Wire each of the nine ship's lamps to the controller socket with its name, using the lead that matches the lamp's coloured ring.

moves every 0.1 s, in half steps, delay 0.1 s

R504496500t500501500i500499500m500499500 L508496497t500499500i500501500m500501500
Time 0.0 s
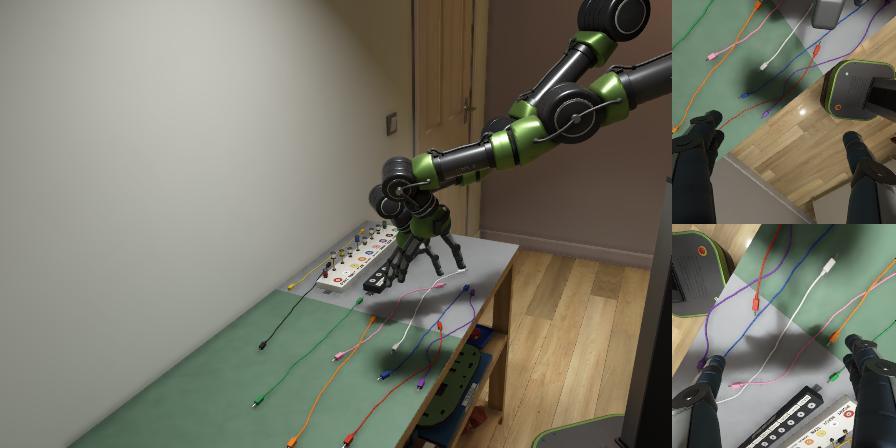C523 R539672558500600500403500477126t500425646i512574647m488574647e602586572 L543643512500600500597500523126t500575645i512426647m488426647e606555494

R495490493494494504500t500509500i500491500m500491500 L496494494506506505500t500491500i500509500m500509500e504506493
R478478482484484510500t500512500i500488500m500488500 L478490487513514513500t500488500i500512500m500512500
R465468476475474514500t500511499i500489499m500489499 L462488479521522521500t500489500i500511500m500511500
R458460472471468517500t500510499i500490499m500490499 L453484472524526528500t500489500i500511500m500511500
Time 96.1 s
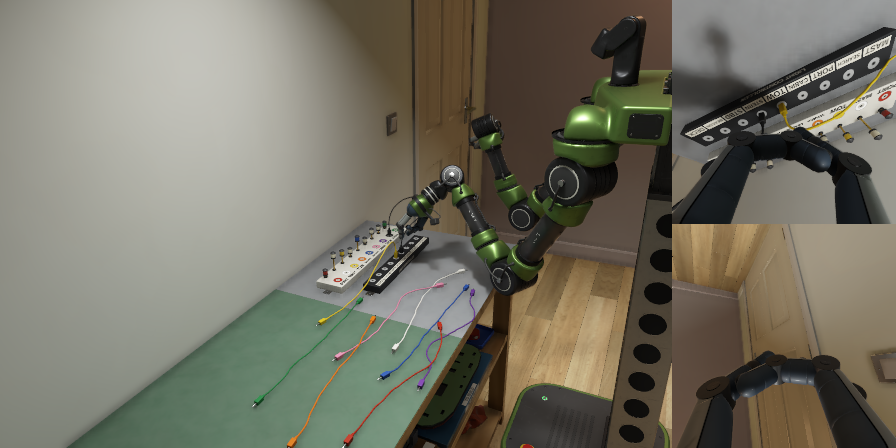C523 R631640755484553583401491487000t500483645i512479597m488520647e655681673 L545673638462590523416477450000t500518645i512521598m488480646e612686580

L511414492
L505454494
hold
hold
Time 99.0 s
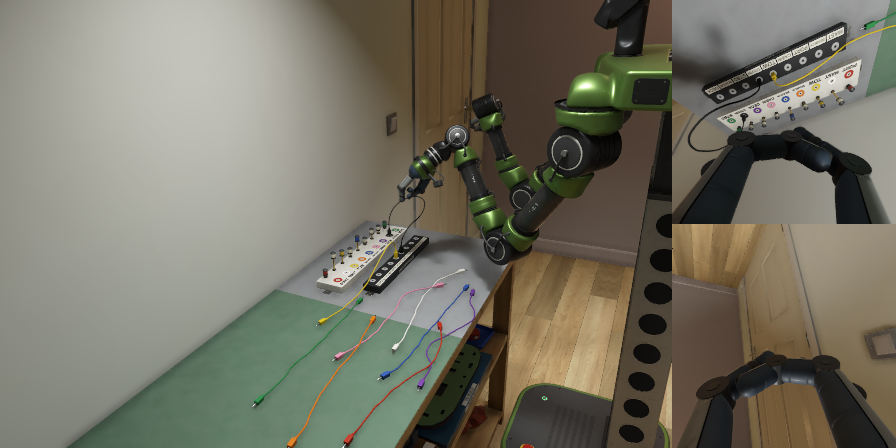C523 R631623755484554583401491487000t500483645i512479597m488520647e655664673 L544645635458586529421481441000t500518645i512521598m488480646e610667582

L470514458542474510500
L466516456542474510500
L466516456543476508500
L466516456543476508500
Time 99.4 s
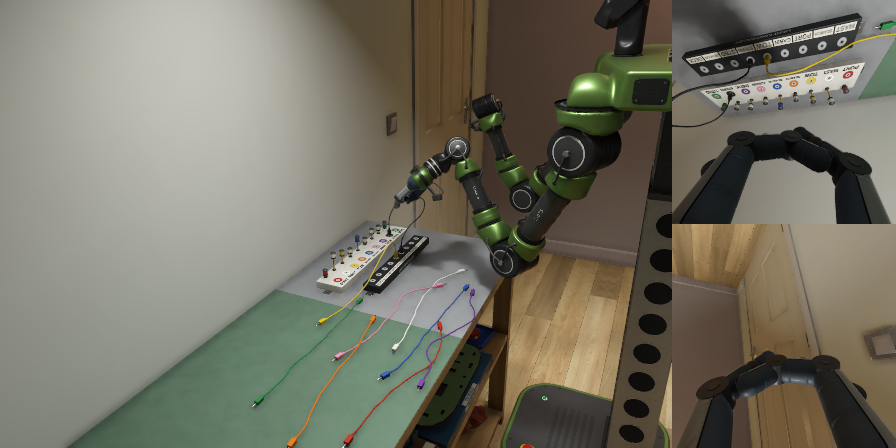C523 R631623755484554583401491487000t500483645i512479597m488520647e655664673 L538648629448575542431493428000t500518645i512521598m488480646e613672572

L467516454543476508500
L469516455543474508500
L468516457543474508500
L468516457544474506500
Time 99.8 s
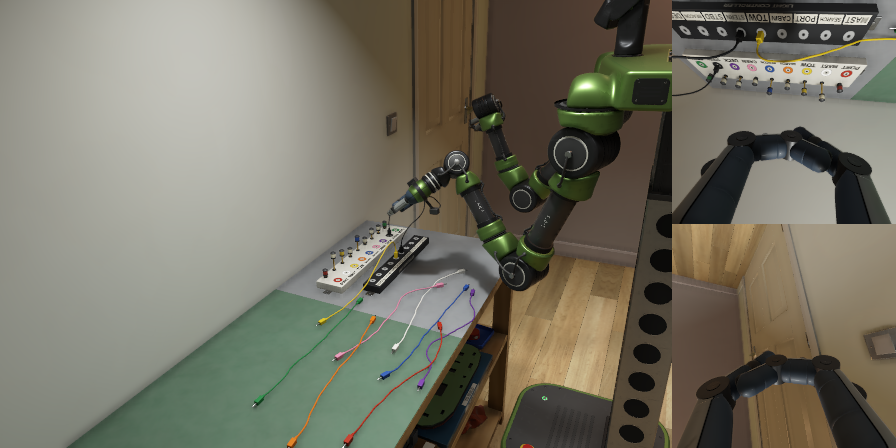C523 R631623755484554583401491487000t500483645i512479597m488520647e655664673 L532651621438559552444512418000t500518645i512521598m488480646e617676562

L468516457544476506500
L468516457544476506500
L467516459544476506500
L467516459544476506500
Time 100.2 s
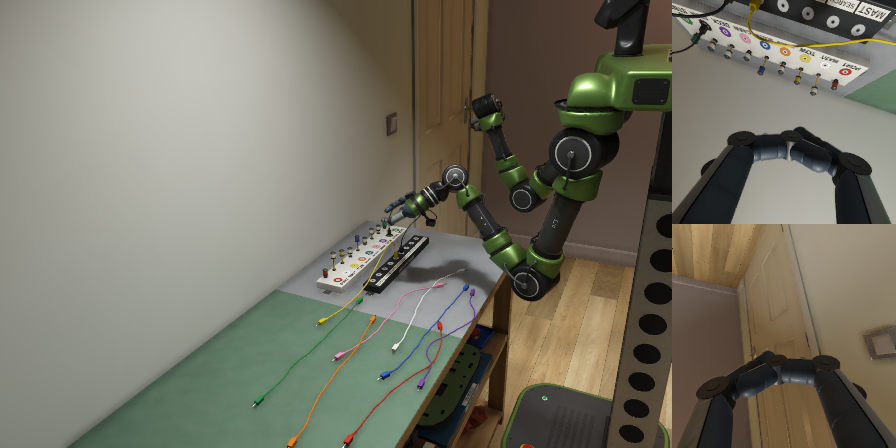C523 R631623755484554583401491487000t500483645i512479597m488520647e655664673 L527653616430545555453529416000t500518645i512521598m488480646e621679554

L469516460544476506500
L469518460545474504500
L469516460545474504500
L468516462545474504500
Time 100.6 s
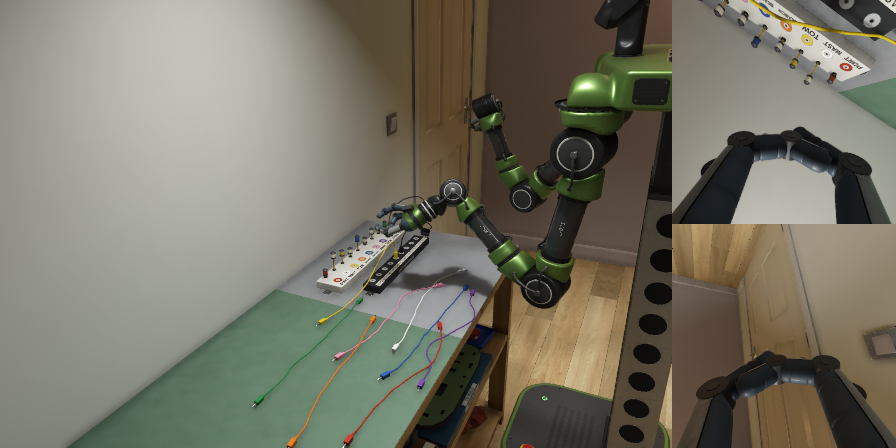C523 R631623755484554583401491487000t500483645i512479597m488520647e655664673 L521655609421529554464548420000t500518645i512521598m488480646e626680548

L468516462543476504500
L468516462543476504500
L468516462543476504500
L470516462545474504500
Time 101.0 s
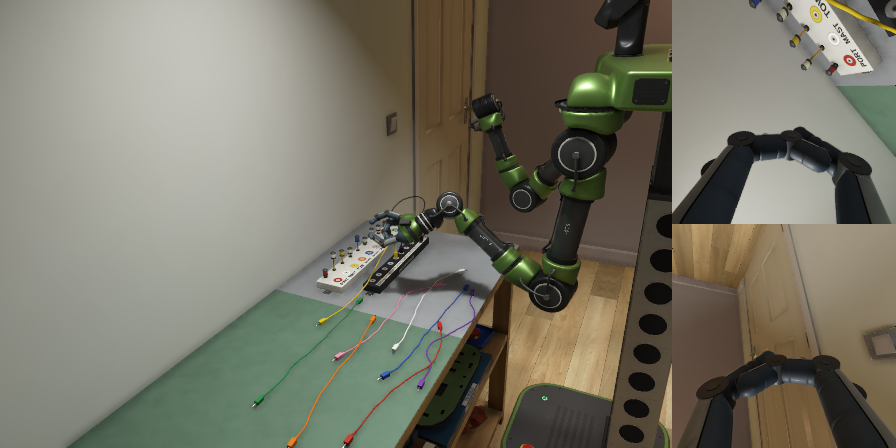C523 R631623755484554583401491487000t500483645i512479597m488520647e655664673 L515658603413515548473566430000t500518645i512521598m488480646e629680544

L470516462546474503500
L470514462544474502500
L470514462544476502500
L469514464544476502500
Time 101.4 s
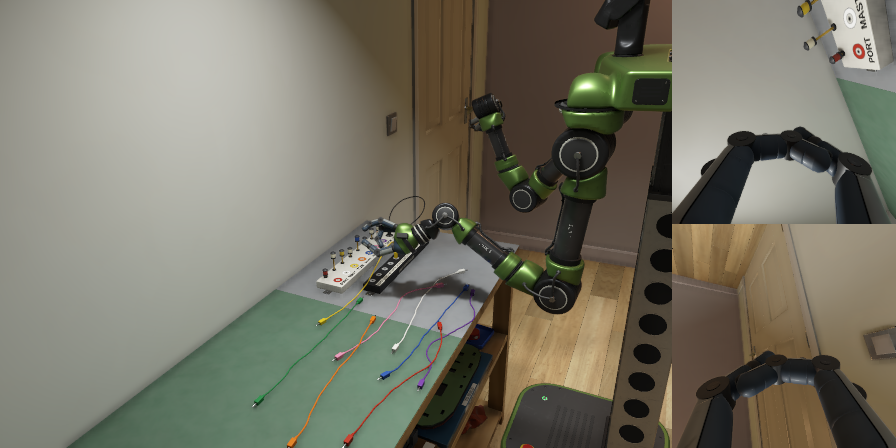C523 R631623755484554583401491487000t500483645i512479597m488520647e655664673 L509660596406501535481583448000t500518645i512521598m488480646e630680543

L469514464544476502500
L469514464544474502500
L469514464542474501500
L470516467543474499500
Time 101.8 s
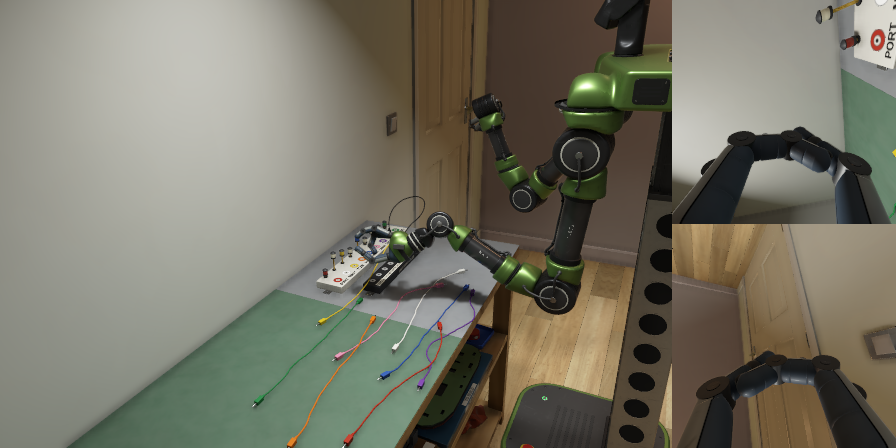C523 R631623755484554583401491487000t500483645i512479597m488520647e655664673 L504662591403494523486593465000t500518645i512521598m488480646e630680543

L471520468543474499500
L472524470545474500500
L476528472544474502500
L477532475543474499500
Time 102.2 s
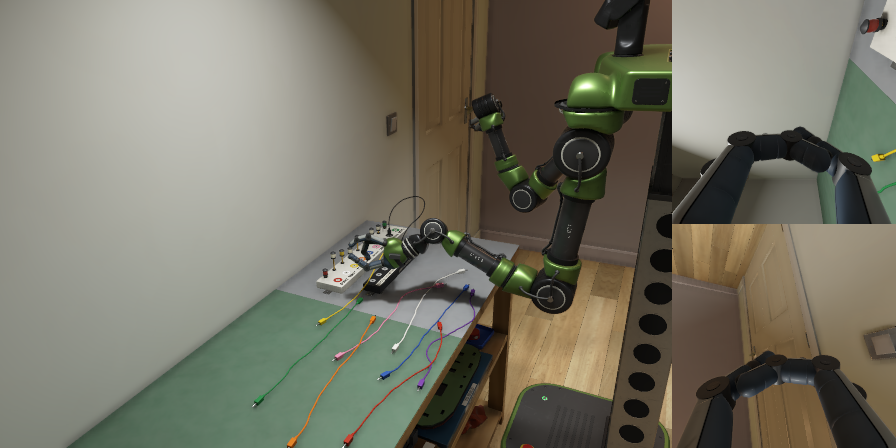C523 R631623755484554583401491487000t500483645i512479597m488520647e655664673 L499666586401490506490599488000t500518645i512521598m488480646e628680544

L479534476543474499500
L479536479543474499500
L481538479543474499500
L481536479543474499500
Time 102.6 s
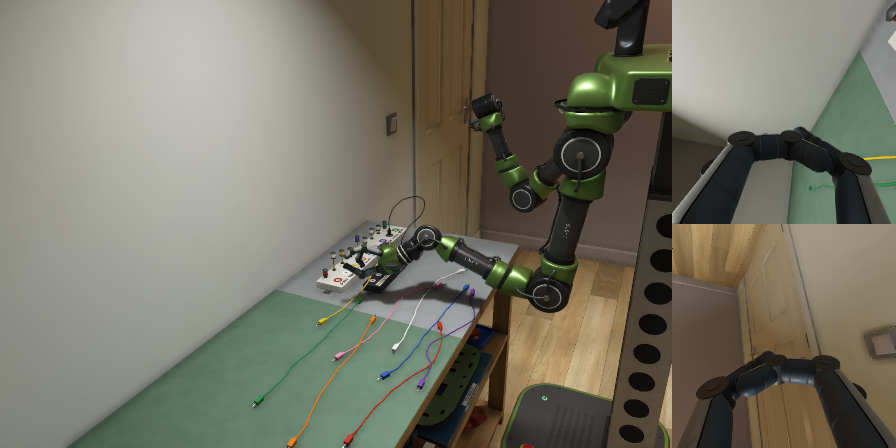C523 R631623755484554583401491487000t500483645i512479597m488520647e655664673 L495673582401492487490599513000t500518645i512521598m488480646e626680545

L481536479543474499500
L479534479543474499500
L481536479544474497500
L481534479544474497500
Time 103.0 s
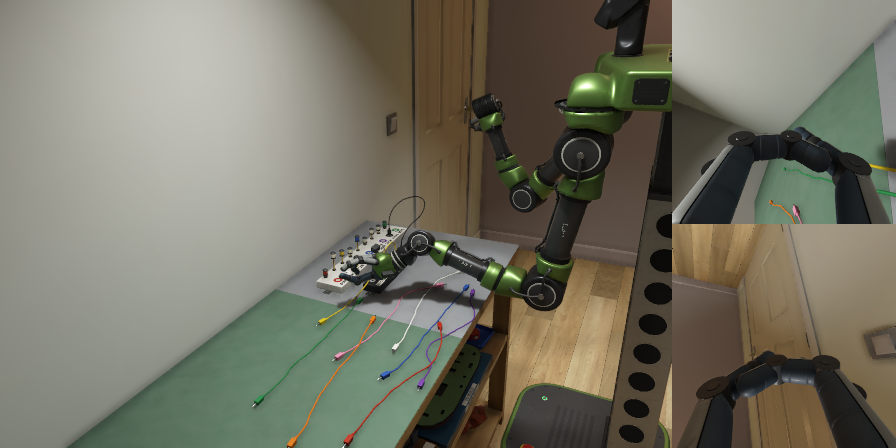C523 R631623755484554583401491487000t500483645i512479597m488520647e655664673 L492678578404497473488594533000t500518645i512521598m488480646e622680547

L481534479544474497500
L483534480541474498500
L484532483541472498500
L485528486542472496500
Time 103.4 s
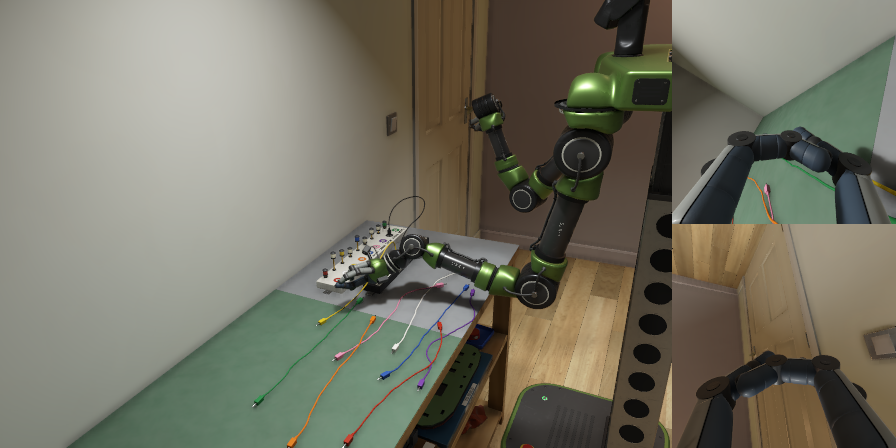C523 R631622755484553583401491487000t500483645i512479597m488520647e655664673 L489684575409506459482583552000t500518645i512521598m488480646e618679549

L487526487542472496500
L487524489542474496500
L491524491542472496500
L492520494542472496500
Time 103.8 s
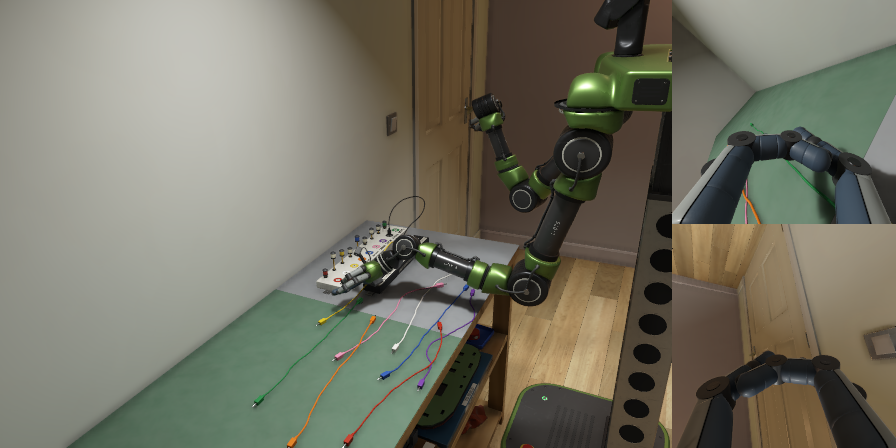C523 R631622755484553583401491487000t500483645i512479597m488520647e655664673 L487690573418521447473567569000t500518645i512521598m488480646e614678551

L494518495542472496500
L494516495542472496500
L496514496541472498500
L496512496542472496500
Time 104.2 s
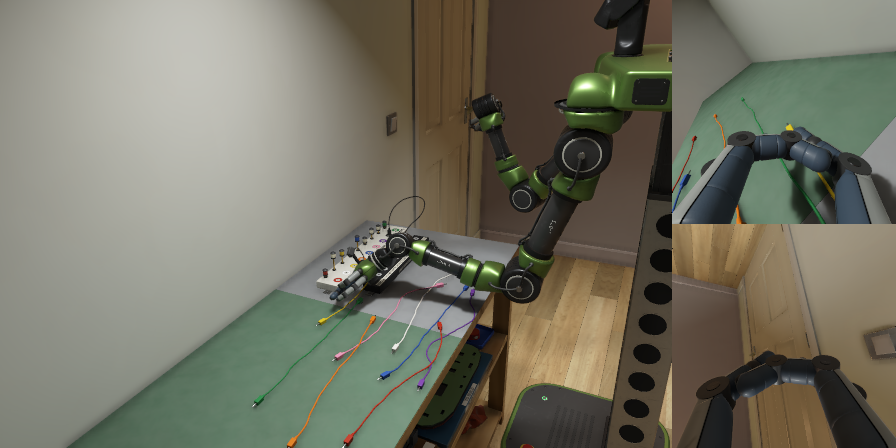C523 R631623755484553583401491487000t500483645i512479597m488520647e655664673 L486693572427534441463553577000t500518645i512521598m488480646e610676553

L496510496542472496500
L496508496539474497500
L497506496528480498500
L499502497516490499500
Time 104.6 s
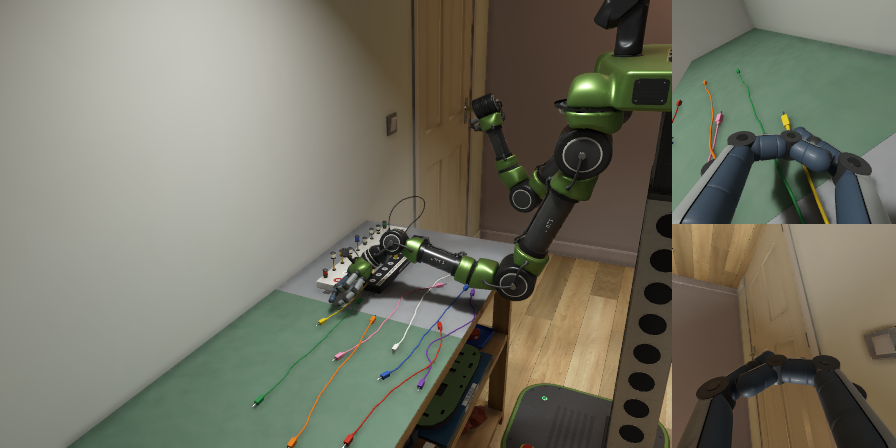C523 R631622755484553583401491487000t500483645i512479597m488520647e655664673 L485695572436548440452536580000t500518645i512521598m488480646e606675554

hold
hold
hold
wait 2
L479508479
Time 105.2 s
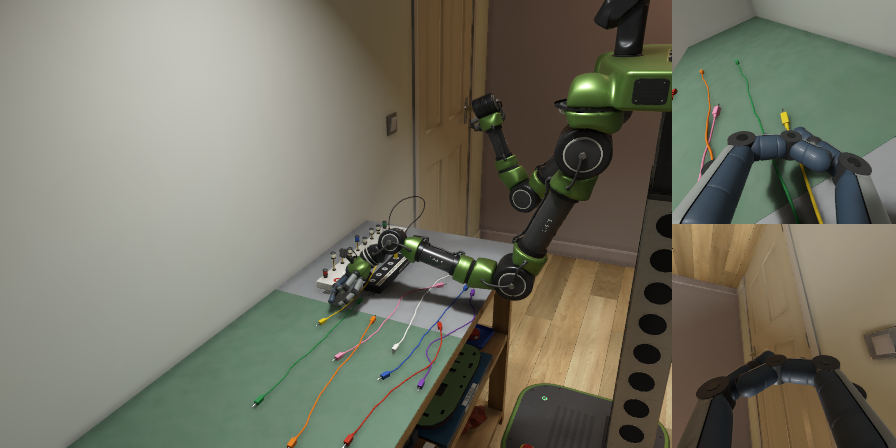C523 R631622755484553583401491487000t500483645i512479597m488520647e655664673 L485695572437550441451534580000t500518645i512521598m488480646e606675554

L460518460500502500500
L451528451
L457532456
L471530472500504500500
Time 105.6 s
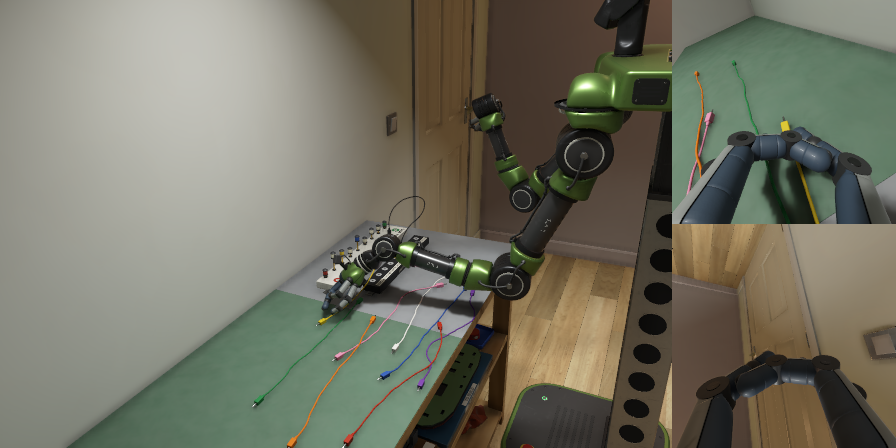C523 R631622755484553583401491487000t500483645i512479597m488520647e655664673 L478700565437550441452534581000t500518645i512521598m488480646e602674553

L486528484
L495526493
L500522496
L501514498
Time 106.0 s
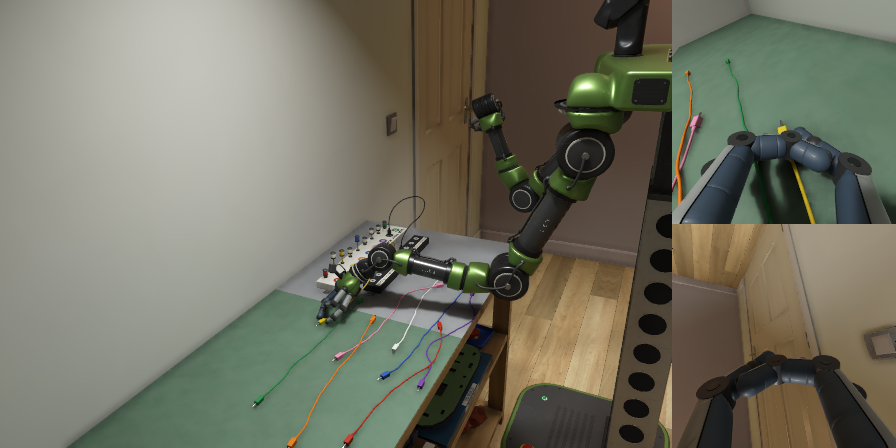C523 R631622755484553583401491487000t500483645i512479597m488520647e655664673 L476703564436550442453534581000t500517645i512521598m488480646e602674552

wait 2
Lt500503502
Lt500504502
Lt500506503
Lt500503501m500515497
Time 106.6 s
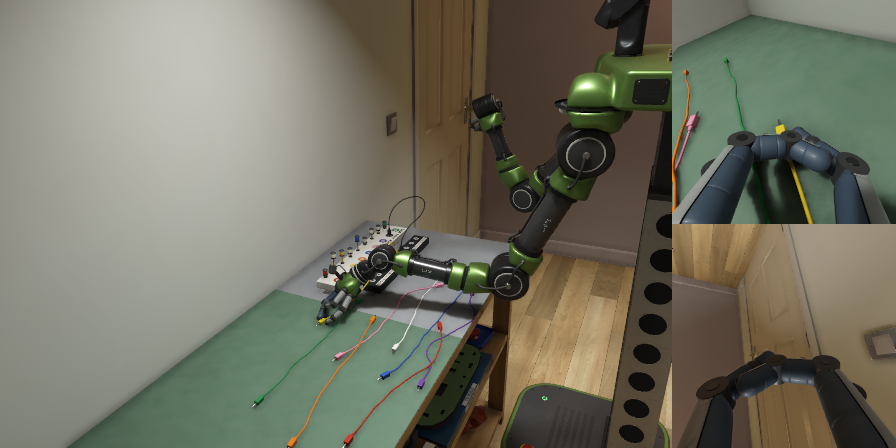C523 R631623755484554583401491487000t500483645i512479597m488520647e655664673 L476703564435550442453534582000t500516645i512521598m488480646e602674552

Lt500485497m500517495
Lt500481495m500517494
Lt500483495m500514493
Lm500518491
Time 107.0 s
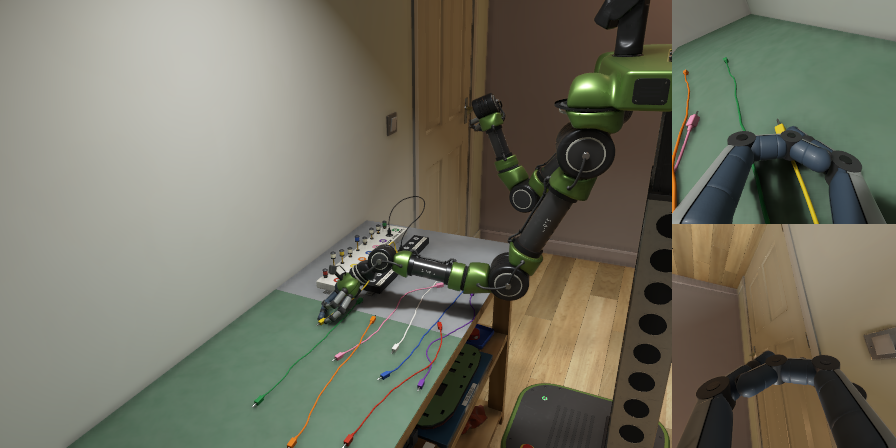C523 R631623755484554583401491487000t500483645i512479597m488520647e655664673 L476704564435550442453534582000t500509645i512521598m488489644e602674552

hold
hold
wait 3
L504484497
L504466497498502499500
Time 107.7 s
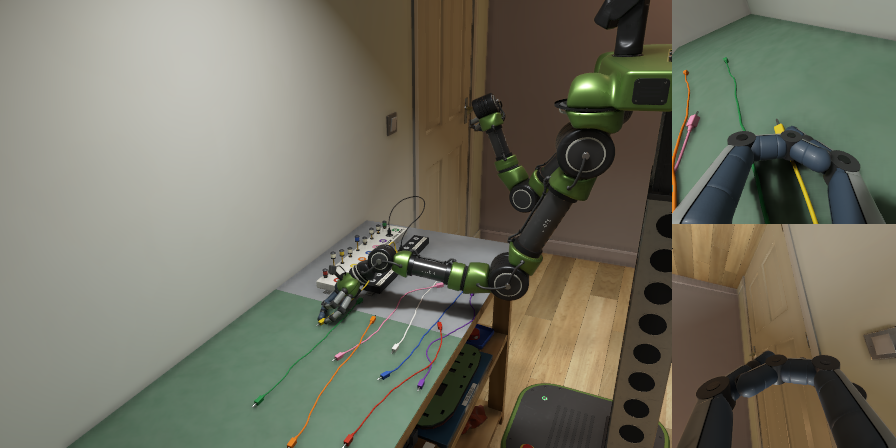C523 R631623755484554583401491487000t500483645i512479597m488520647e655664673 L476704564436550442453534581000t500509646i512521598m488489644e602674552

L504448502487510503500
L505444507476518504500
L509452513467524504500
L512458517461526503500
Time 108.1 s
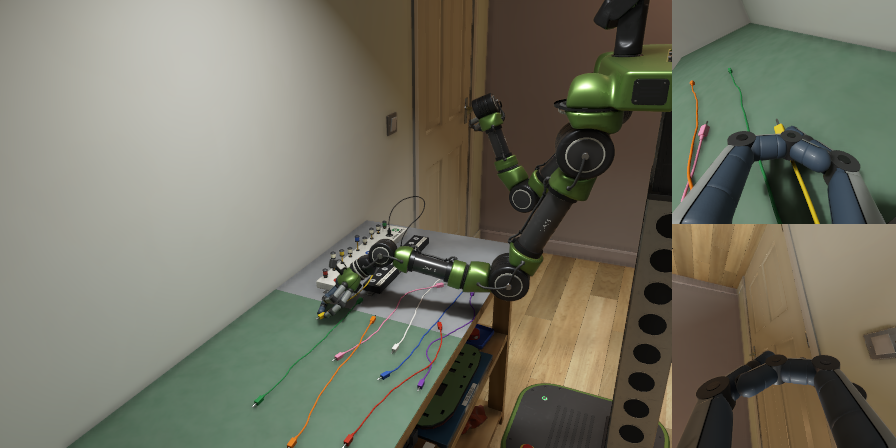C523 R631622755484553583401491487000t500483645i512479597m488520647e655664673 L477696564432545442458540581000t500509646i512521598m488489644e603674552

L512462521460528504500
L513464522458528504500
L513468524458528504500
L513466522458528504500
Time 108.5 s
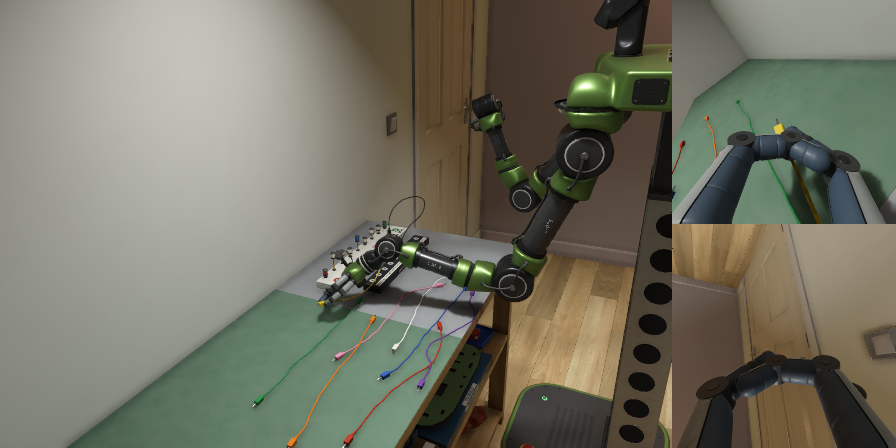C523 R631622755484553583401491487000t500483645i512479597m488520647e655664673 L478690568422530445470558576000t500509646i512521598m488489644e607675552

L513466524461528503500
L513466524461528503500
L513466524460528504500
L512468521458528504500
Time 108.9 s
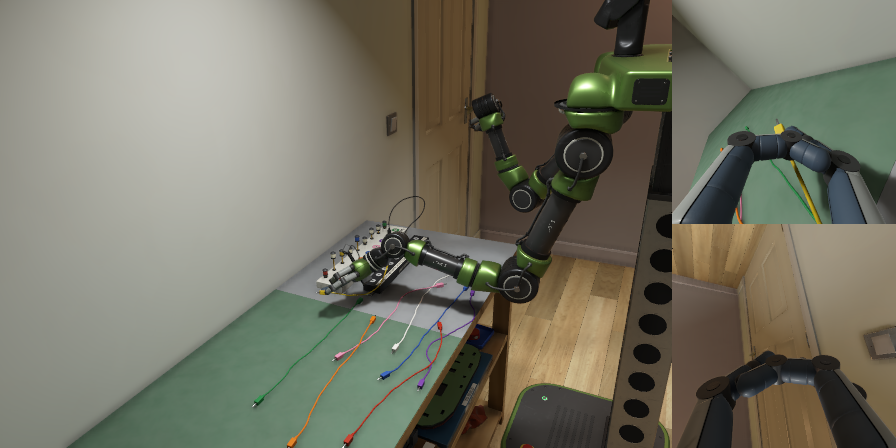C523 R631622755484553583401491487000t500483645i512479597m488520647e655664673 L480684572413517453480574564000t500509646i512521598m488489644e610676551

L512466521458528504500
L512466521459528502500
L513466522459528502500
L513466522459526502500
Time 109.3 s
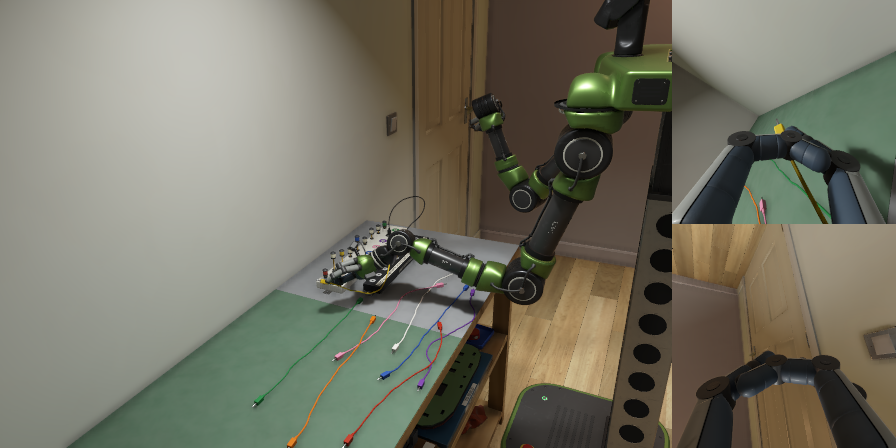C523 R631622755484553583401491487000t500483645i512479597m488520647e655664673 L481679576406506465488587547000t500509646i512521598m488489644e613677551

L513466522458526504500
L512466521459528502500
L512466521459528502500
L511466523461528503500
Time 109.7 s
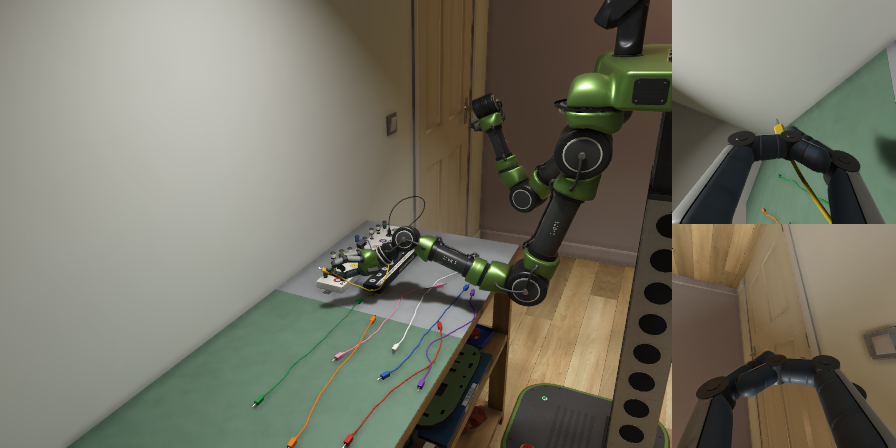C523 R631622755484553583401491487000t500483645i512479597m488520647e655664673 L483673581402498480492596527000t500509646i512521598m488489644e615678550

L513470527459526502500
L515476532459526502500
L516484535459526502500
L517492538459528502500
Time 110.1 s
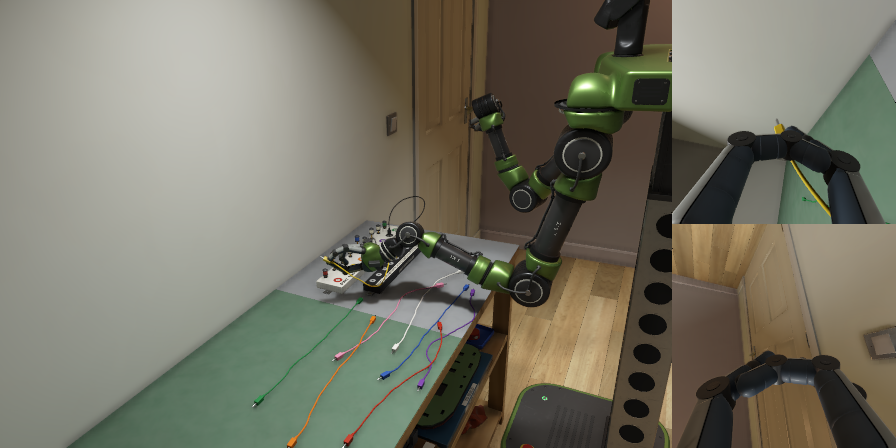C523 R631622755484553583401491487000t500483645i512479597m488520647e655664673 L485668587400494498494600502000t500509646i512521598m488489644e616678549

L517496538459528502500
L517498538459528502500
L517498538459526502500
L517498538459526502500
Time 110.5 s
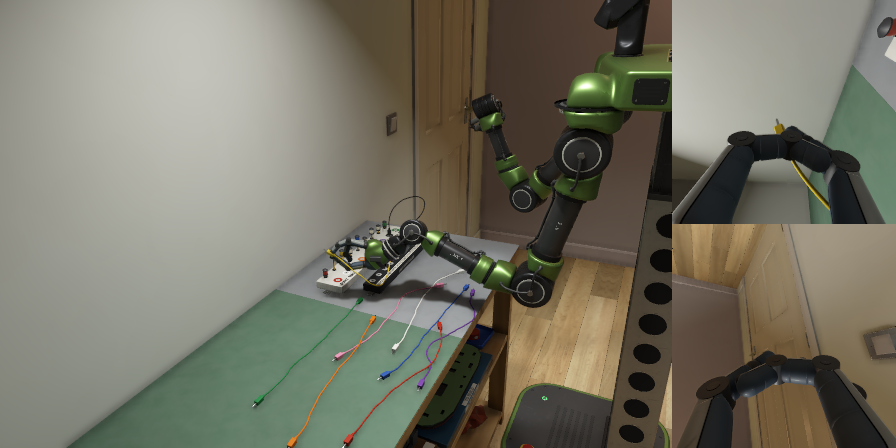C523 R631622755484553583401491487000t500483645i512479597m488520647e655664673 L488668593401495515492598480000t500509646i512521598m488489644e618678549

L517498538457526501500
L517498538457528501500
L516496539457526501500
L516496539457526501500
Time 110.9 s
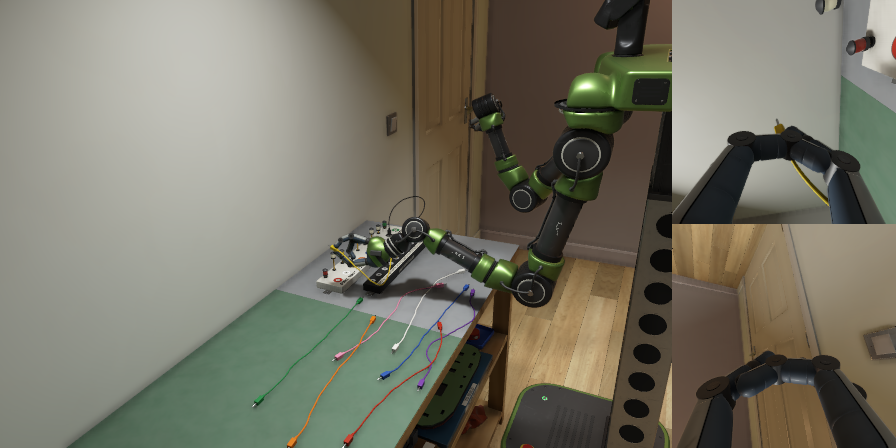C523 R631623755484553583401491487000t500483645i512479597m488520647e655664673 L490668599404499529487591461000t500509646i512521598m488489644e618678550

L516496539458526499500
L517498538458526499500
L517498538458526499500
L516496539457526501500
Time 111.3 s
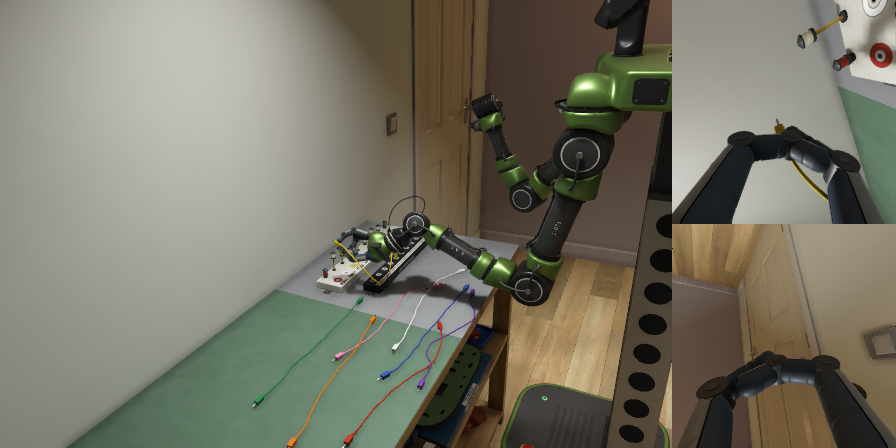C523 R631623755484553583401491487000t500483645i512479597m488520647e655664673 L493668606410508542480579442000t500509646i512521598m488489644e617678551

L516496539457526501500
L515496541458526499500
L517496542458526499500
L517496542458524499500
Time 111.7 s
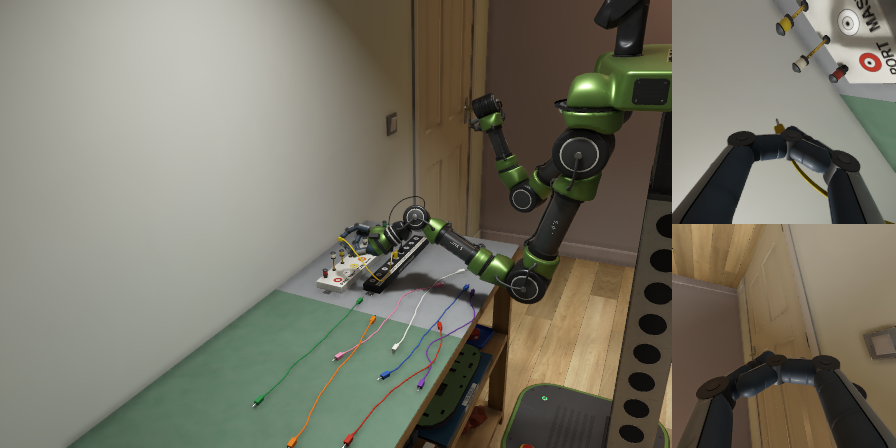C523 R631622755484553583401491487000t500483645i512479597m488520647e655664673 L495668614416519551471563428000t500509646i512521598m488489644e614677554

L516496539458524499500
L515494541458524499500
L516496539456524498500
L517496542456524498500
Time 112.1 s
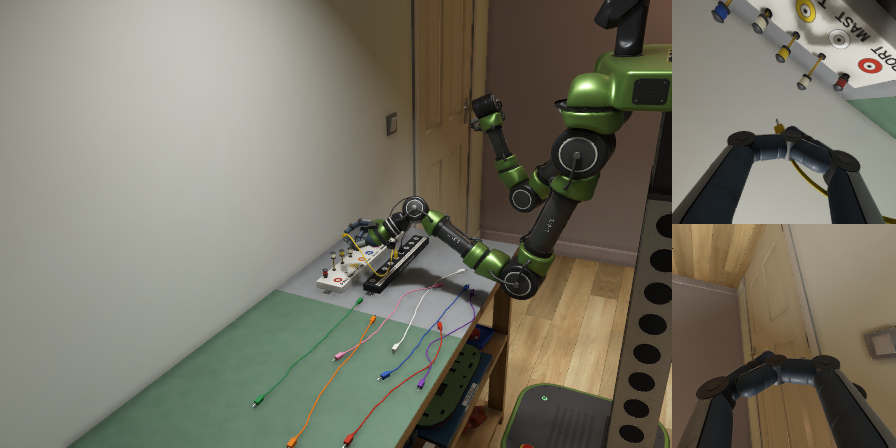C523 R631623755484553583401491487000t500483645i512479597m488520647e655664673 L498668621424533556460545420000t500509646i512521598m488489644e611676558

L517498542456524498500
L515500541456524498500
L514508538456524498500
L513518533456524498500
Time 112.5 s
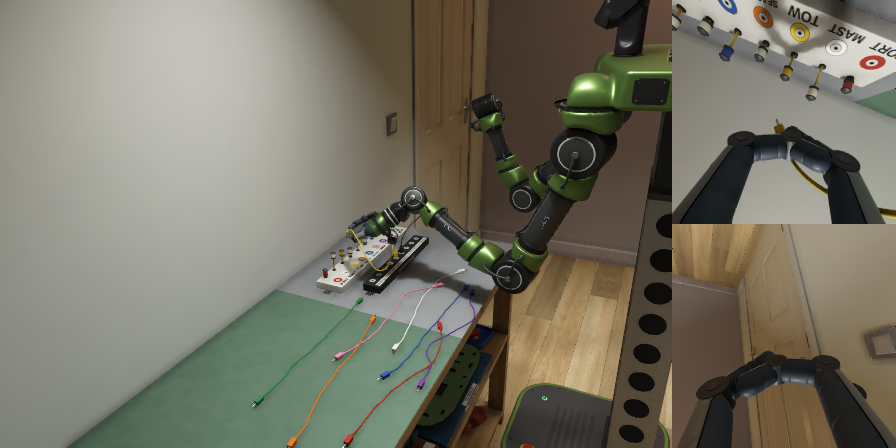C523 R631623755484554583401491487000t500483645i512479597m488520647e655664673 L501668628432548556450524417000t500509646i512521598m488489644e608674563

L511530523456524498500
L506536514456524498500
L502540505457524496500
L501540503457522496500
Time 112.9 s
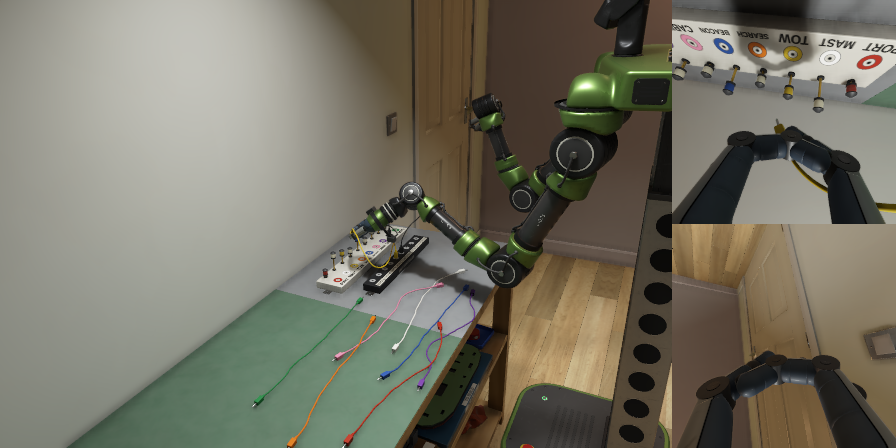C523 R631623755484554583401491487000t500483645i512479597m488520647e655664673 L502673632440562550439505421000t500509646i512521598m488489644e606672566

L500536500456522498500
L500534500456522498500
L500532500456522498500
L500530500457522496500
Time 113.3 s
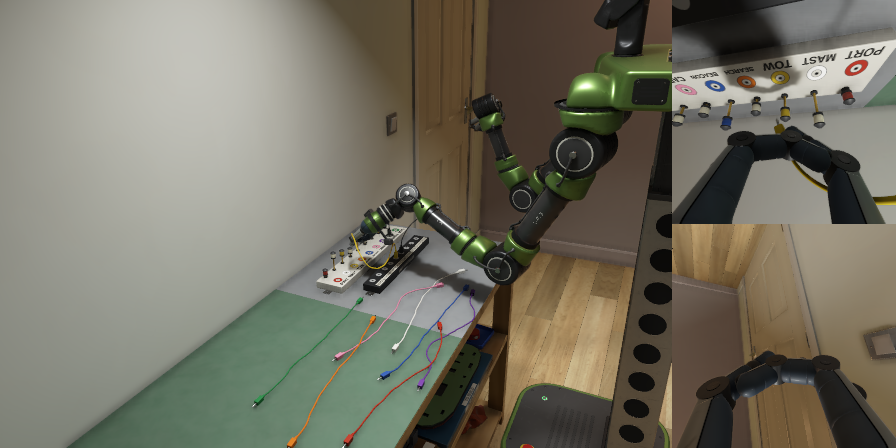C523 R631623755484554583401491487000t500483645i512479597m488520647e655664673 L502680632447575540429487431000t500509646i512521598m488489644e604671568

L500528500455522496500
L500524500457520496500
L502516501470514498500
L503508499
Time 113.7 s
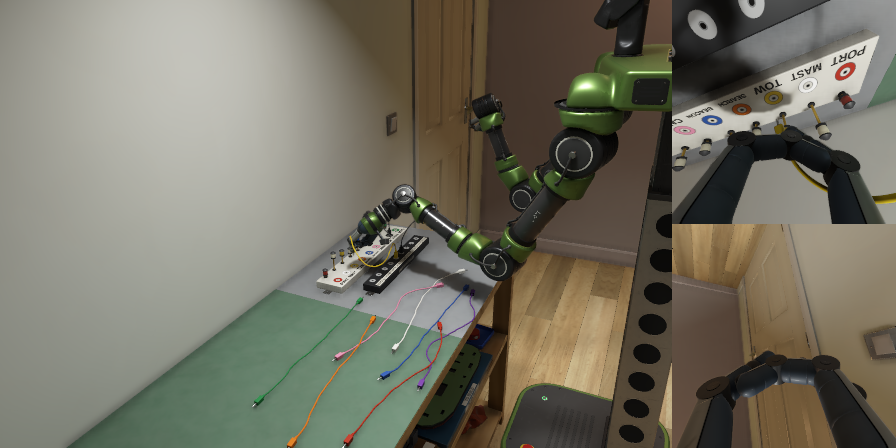C523 R631623755484554583401491487000t500483645i512479597m488520647e655664673 L502685632453584526421473445000t500509646i512521598m488489644e602669571

L501502498
hold
hold
L501498498500500500500
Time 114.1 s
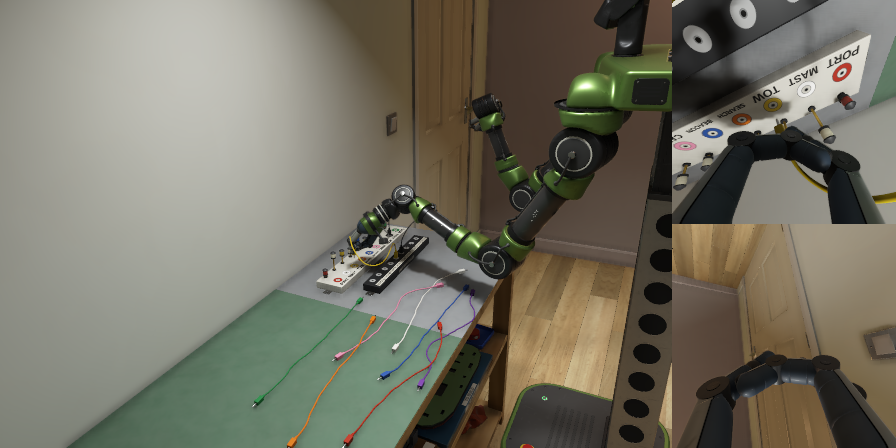C523 R631623755484553583401491487000t500483645i512479597m488520647e655664673 L502686632454585523420471448000t500509646i512521598m488489644e602669571

L501506498498500499500
L501522498496502500500
L501528498494504499500
hold
hold
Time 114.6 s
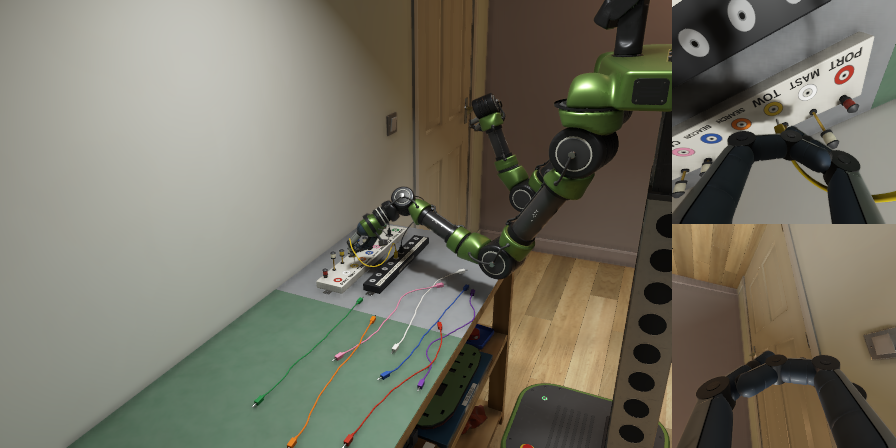C523 R631623755484554583401491487000t500483645i512479597m488520647e655664673 L502689632454586522419470449000t500509646i512521598m488489644e603669571

hold
hold
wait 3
L504504496498500499500
L507508495496500500500
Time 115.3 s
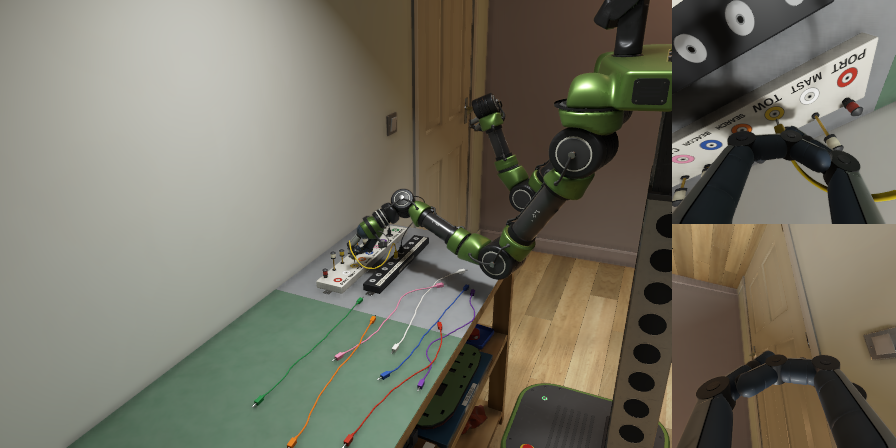C523 R631623755484554583401491487000t500483645i512479597m488520647e655664673 L502690632454586521419470450000t500509646i512521598m488489644e603669571

L506512496
L502510501
L496508503
L496506503
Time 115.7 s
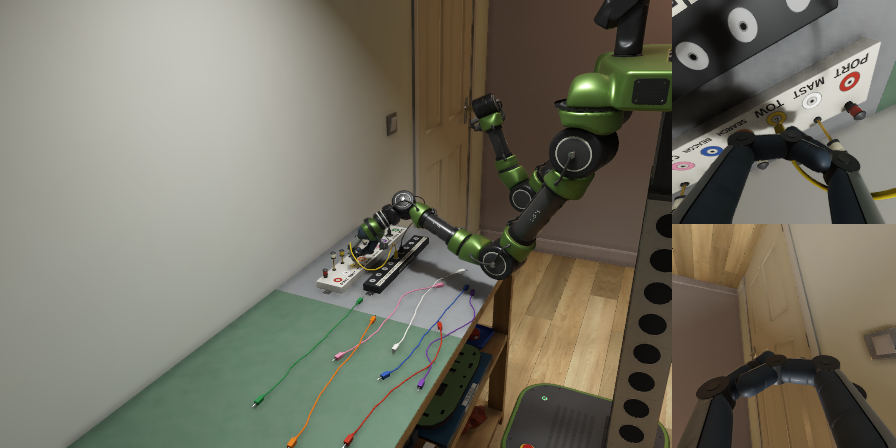C523 R631623755484554583401491487000t500483645i512479597m488520647e655664673 L503692632454587520419469451000t500509646i512521598m488489644e603669571

L497508501
L500508500
L501512498
L502514496
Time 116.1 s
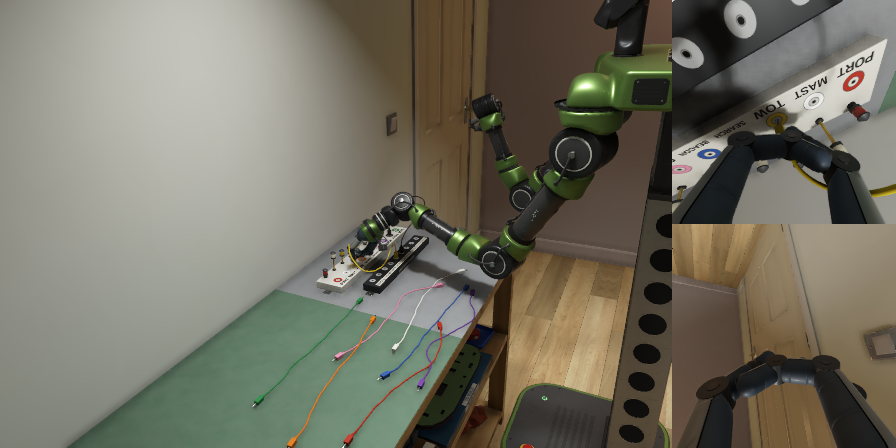C523 R631623755484554583401491487000t500483645i512479597m488520647e655664673 L502694632454587520419469451000t500509646i512521598m488489644e603669571

hold
L502508496
hold
hold
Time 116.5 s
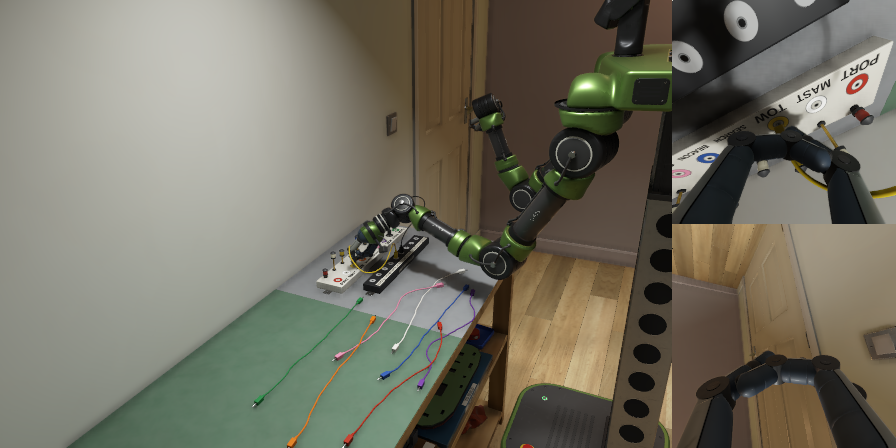C523 R631623755484554583401491487000t500483645i512479597m488520647e655664673 L502695632454587520419469451000t500509646i512521598m488489644e603669571

hold
L501506498
L501510498
L501514498
L502518496
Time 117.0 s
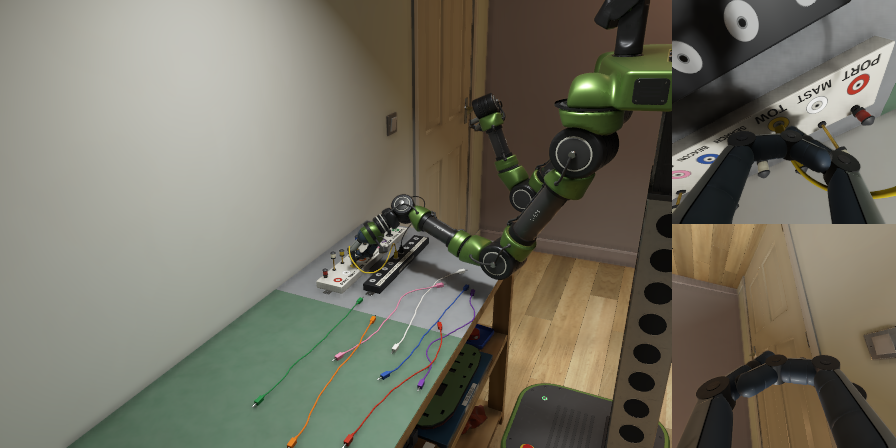C523 R631622755484553583401491487000t500483645i512479597m488520647e655664673 L502695632454587520419468451000t500509646i512521598m488490644e603669571

L502520496
L500524496
L500526496
L502524496
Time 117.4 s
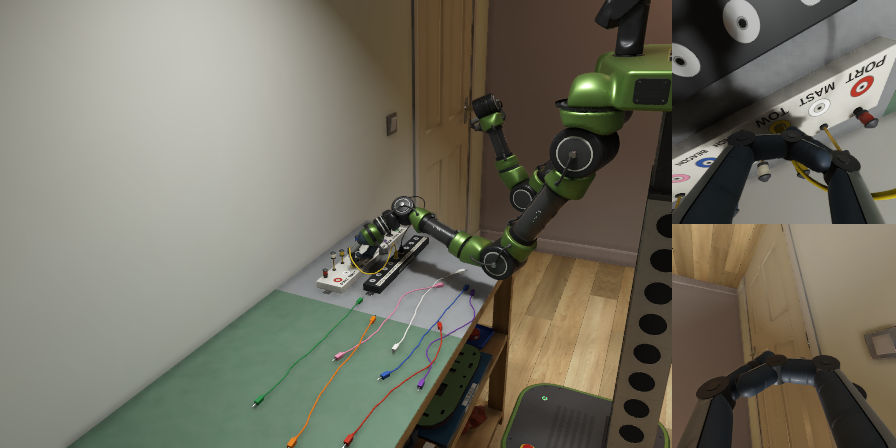C523 R631623755484554583401491487000t500483645i512479597m488520647e655664673 L502697633454586521419468451000t500509646i512521598m488490644e603669571

L502522496
hold
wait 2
L501510494
L501502494
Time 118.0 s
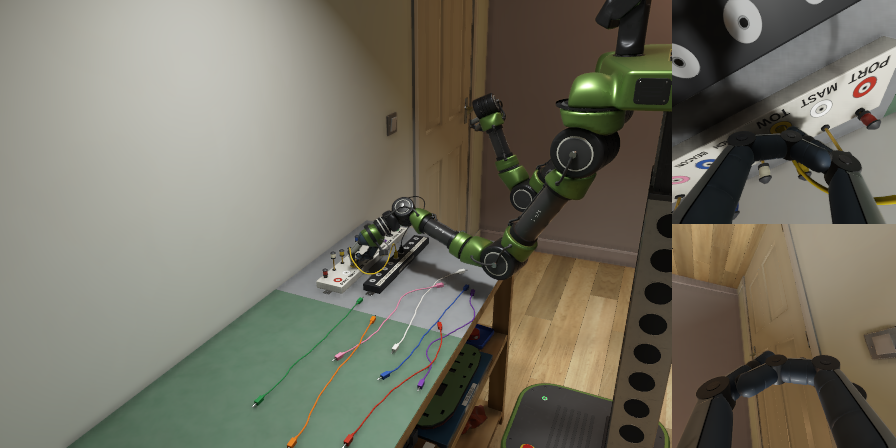C523 R632623755484554583401490487000t500483645i512479597m488520647e655664673 L502697633453586521419468450000t500510646i512521598m488491643e603670571

L501496494
L500492496
L500492496
L502492496
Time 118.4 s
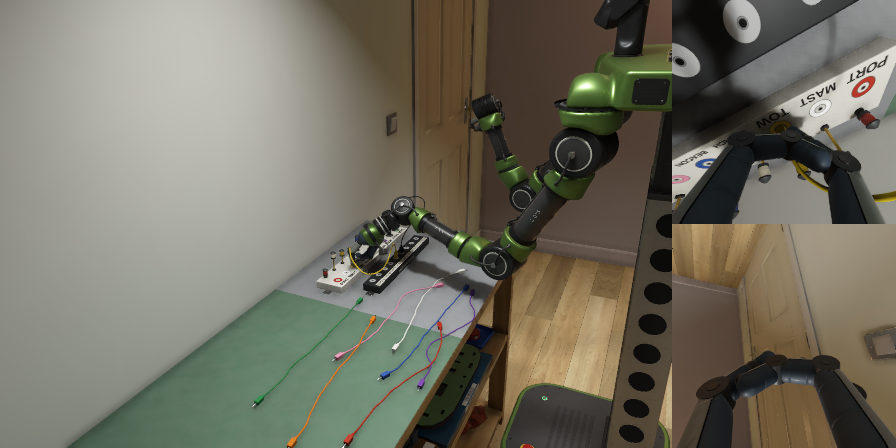C523 R631623755484554583401491487000t500483645i512479597m488520647e655664673 L502697633454587520419469451000t500510646i512521598m488490644e603669571

hold
L502494496
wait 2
Lt500513500m500491499
Lt500511498m500492498
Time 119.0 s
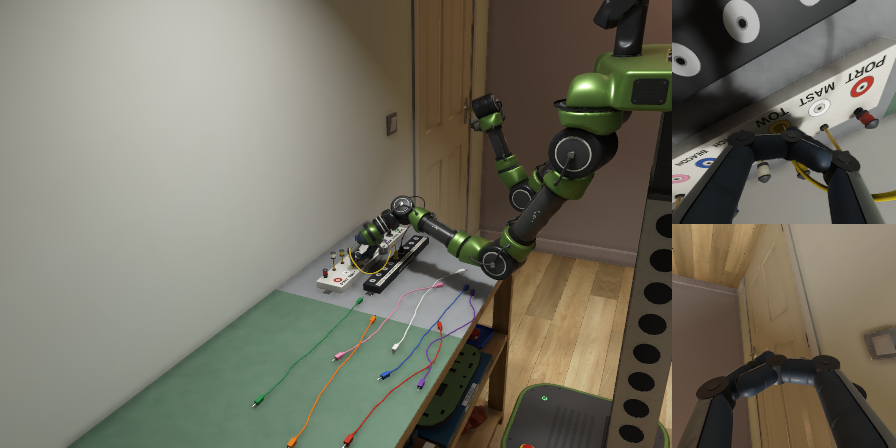C523 R631623755484554583401491487000t500483645i512479597m488520647e655664673 L502696633455587520419469451000t500510646i512521598m488490644e603669571

Lt500509497m500492498
Lt500505500m500491501
Lt500500501m500496503
Lt500498502m500499504
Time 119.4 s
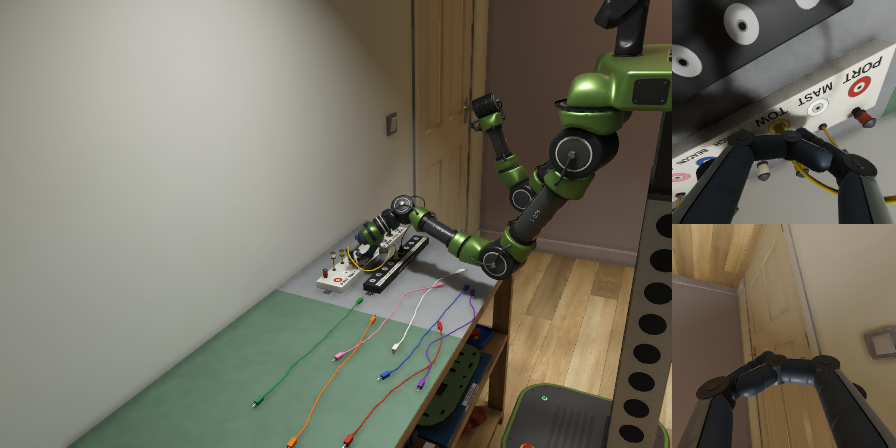C523 R631622755484553583401491487000t500483645i512479597m488520647e655664673 L502696632454587520419469451003t500520644i512521598m488480643e603669571

hold
hold
Lt500499500
hold
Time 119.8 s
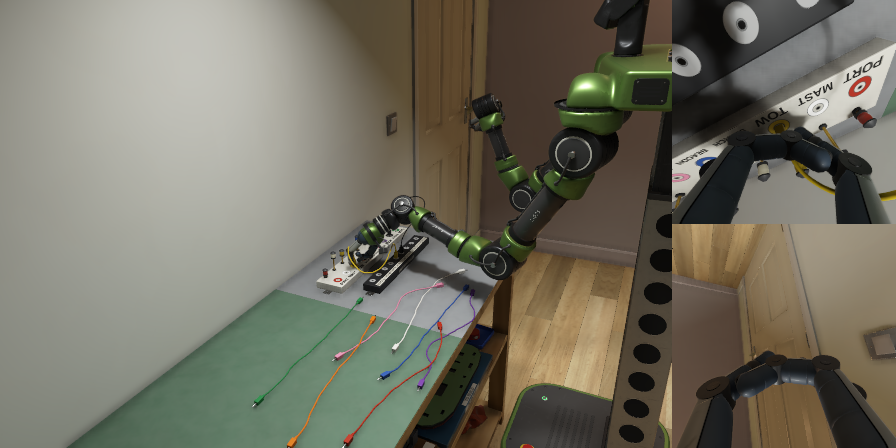C523 R631623755484554583401491487000t500483645i512479597m488520647e655664673 L502696632454587520419469451000t500518646i512521598m488480646e603669571

hold
hold
L514490489
L527476482503498499500
L539452475507496499500
